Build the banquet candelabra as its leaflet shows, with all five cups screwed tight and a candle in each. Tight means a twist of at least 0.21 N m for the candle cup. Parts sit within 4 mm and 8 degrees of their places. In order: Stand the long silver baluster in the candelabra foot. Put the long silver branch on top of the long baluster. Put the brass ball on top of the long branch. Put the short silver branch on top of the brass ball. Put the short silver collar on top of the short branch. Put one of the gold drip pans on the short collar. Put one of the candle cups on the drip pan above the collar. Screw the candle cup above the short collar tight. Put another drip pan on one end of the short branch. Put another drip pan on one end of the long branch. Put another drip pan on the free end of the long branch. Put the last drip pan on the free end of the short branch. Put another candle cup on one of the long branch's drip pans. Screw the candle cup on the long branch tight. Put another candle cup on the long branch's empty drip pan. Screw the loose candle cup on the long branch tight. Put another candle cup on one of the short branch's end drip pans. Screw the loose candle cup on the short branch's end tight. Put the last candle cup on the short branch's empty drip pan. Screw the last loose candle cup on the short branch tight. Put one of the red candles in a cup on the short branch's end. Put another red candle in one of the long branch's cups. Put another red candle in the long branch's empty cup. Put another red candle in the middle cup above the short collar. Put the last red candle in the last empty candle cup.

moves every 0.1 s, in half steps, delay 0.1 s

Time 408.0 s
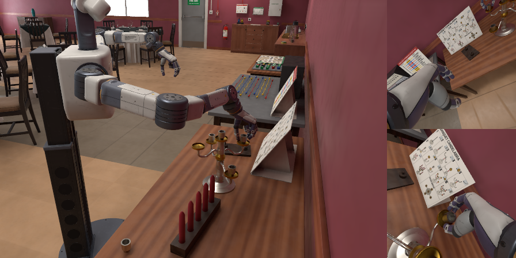C523 R557634538499600499589501545036t515521624i524572626m507572625r490539564l479540557e484578462 L468599675500600500403500524055t515488625i524418625m506418626r490460566l479461559e364553694

R501500498503420499500r500501501
R503500499502422501500r500501501l500500502
R502500501502422501500
R502500501500418500500
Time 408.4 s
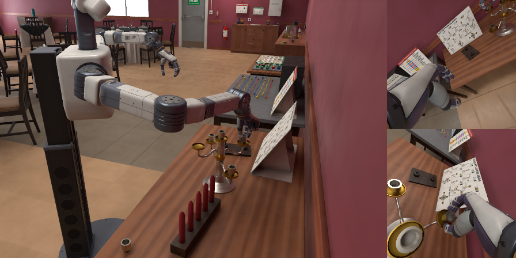C523 R557634538499600500551501586036t515521624i524572626m507572625r490540566l478539559e484582464 L468599675500600500403500524055t515488625i524418625m506418626r490460566l479461559e364553694

R500502500500412500500
R500500500500410500500t500505500i500494500m500495500
R499500502501422498500
R501500503500446500500t500505500i500494500m500495500
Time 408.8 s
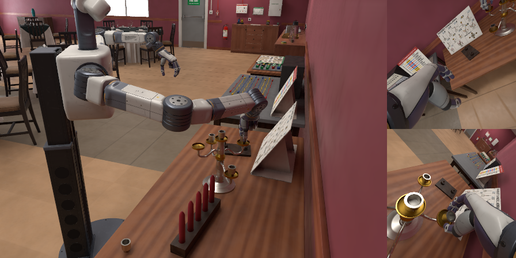C523 R557634538500600500492500600028t515525624i524568626m507568625r490540566l478539559e490584478 L468599675500600500403500524055t515488625i524418625m506418626r490460566l479461559e364553694

R500500500500492500500t500502500i500498500m500499500
R500500500500536500500t501511497i499494498m499495498r500500499l500500499
R501500496498570499500t502523492i498489496m499491496r500500497l500500497e473498422
R499500497500590500500t503523493l501500497
